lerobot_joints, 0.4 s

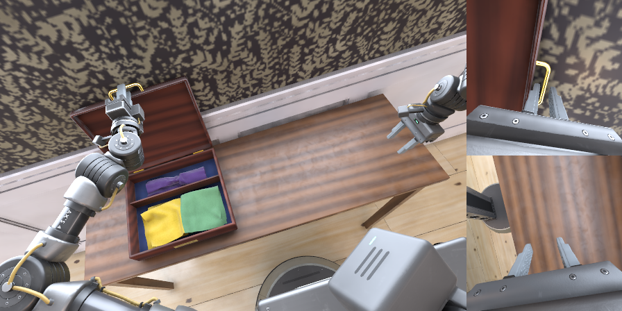R joints 126 64 -123 118 -68 23 55, 435 -368 136, 0 30 -95, 100 -1 0, 49. L joints 116 60 -110 107 -12 -43 18, 718 382 400, 100 0 -1, 1 -1 100, 19. Torso joints 609. Base. Camera 128 145 883, 51 -1 -86, -26 -95 -15
{"right_j1.pos": 125.7, "right_j2.pos": 64.2, "right_j3.pos": -123.3, "right_j4.pos": 118.0, "right_j5.pos": -67.6, "right_j6.pos": 23.4, "right_j7.pos": 55.4, "right_grip.pos": 44, "left_j1.pos": 115.7, "left_j2.pos": 60.1, "left_j3.pos": -109.9, "left_j4.pos": 107.0, "left_j5.pos": -12.3, "left_j6.pos": -43.4, "left_j7.pos": 18.0, "left_grip.pos": 17, "t1.pos": 608.5, "forward.pos": 0.0, "left.pos": 0.0, "turn_left.pos": 0.0}

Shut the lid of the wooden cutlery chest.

{"right_j1.pos": 125.7, "right_j2.pos": 64.2, "right_j3.pos": -123.3, "right_j4.pos": 118.0, "right_j5.pos": -67.6, "right_j6.pos": 23.4, "right_j7.pos": 55.4, "right_grip.pos": 44, "left_j1.pos": 115.0, "left_j2.pos": 59.1, "left_j3.pos": -109.7, "left_j4.pos": 105.0, "left_j5.pos": -11.4, "left_j6.pos": -42.5, "left_j7.pos": 17.5, "left_grip.pos": 17, "t1.pos": 608.5, "forward.pos": 0.0, "left.pos": 0.0, "turn_left.pos": 0.0}
